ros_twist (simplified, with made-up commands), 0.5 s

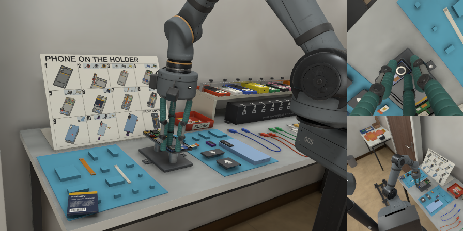R 386 -258 75, 1 -1 -100, 96 29 1, 29. Base. Camera 647 439 390, -34 -89 -30, -94 32 10

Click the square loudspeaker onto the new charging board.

twist: {linear: {x: 0.000, y: 0.000, z: 0.005}, angular: {x: 0.00, y: 0.00, z: 0.00}}
gripper: {position: 0.035}
cmd_vel: {linear: {x: 0.000, y: 0.000}, angular: {z: 0.000}}
